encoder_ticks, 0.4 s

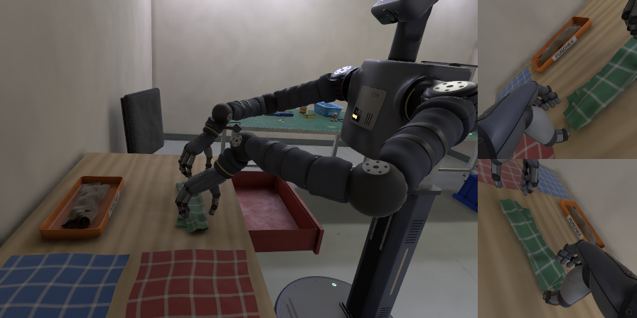R joints 58 42 -69 93 58 -54 16, 599 -146 868, 0 0 -100, 83 56 0, 62, tips 15 8 124, 21 85 125, 4 85 125, -13 85 122, -28 87 109. L joints 66 33 -81 94 38 -67 60, 605 100 867, 0 0 -100, -99 13 0, 49, tips 15 -15 124, 21 -79 125, 4 -79 125, -13 -79 122, -27 -82 109. Torso joints 699. Base. Camera 650 769 1279, -19 -91 -36, -98 17 9
2711,2521,1268,3103,2702,1431,2224,62,15,8,124,21,85,125,4,85,125,-13,85,122,-28,87,109,2794,2421,1131,3121,2479,1291,2735,49,15,-15,124,21,-79,125,4,-79,125,-13,-79,122,-27,-82,109,699,0,0,2048

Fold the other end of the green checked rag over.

2685,2518,1284,3157,2557,1358,2453,62,15,8,124,21,85,125,4,86,125,-13,86,122,-28,88,109,2791,2432,1132,3143,2473,1279,2748,50,15,-14,124,21,-79,125,4,-79,125,-12,-80,122,-27,-81,109,699,0,0,2048
